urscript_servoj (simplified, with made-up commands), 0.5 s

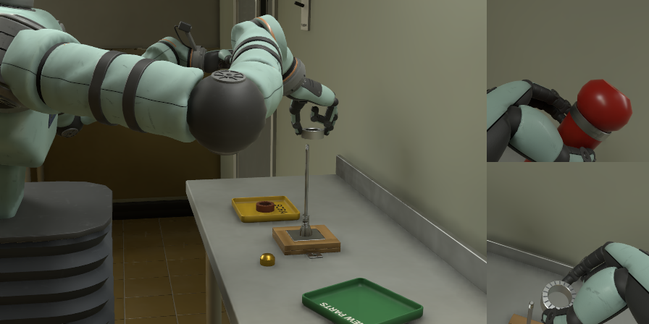R joints 73 53 -52 118 75 -89 124, 527 -57 216, 8 49 -87, 99 -17 0, 21, tips 13 16 105, 12 60 105, 5 38 52. L joints 5 52 18 130 59 -46 114, 497 313 294, 60 -79 -12, -79 -61 0, 37, tips 14 -14 104, 20 -64 105, 6 -63 105. Torso joints 227. Base. Camera 206 -1168 428, 17 96 -23, 98 -18 0
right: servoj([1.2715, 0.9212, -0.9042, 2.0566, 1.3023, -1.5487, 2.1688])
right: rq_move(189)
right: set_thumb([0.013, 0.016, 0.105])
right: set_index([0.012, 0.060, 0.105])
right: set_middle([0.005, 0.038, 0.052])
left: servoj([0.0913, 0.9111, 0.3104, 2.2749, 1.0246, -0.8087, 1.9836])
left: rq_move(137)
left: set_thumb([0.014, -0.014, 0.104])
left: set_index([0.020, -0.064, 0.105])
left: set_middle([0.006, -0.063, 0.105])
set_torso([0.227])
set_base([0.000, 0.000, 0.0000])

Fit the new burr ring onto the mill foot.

right: servoj([1.2879, 0.8453, -0.9253, 2.0201, 1.2751, -1.5367, 2.1521])
right: rq_move(238)
right: set_thumb([0.014, 0.030, 0.102])
right: set_index([0.014, 0.046, 0.102])
right: set_middle([0.005, 0.037, 0.053])
left: servoj([0.0905, 0.9119, 0.3116, 2.2758, 1.0257, -0.8081, 1.9836])
left: rq_move(185)
left: set_thumb([0.015, -0.031, 0.101])
left: set_index([0.019, -0.055, 0.104])
left: set_middle([0.005, -0.055, 0.103])
set_base([0.000, 0.000, 0.0002])
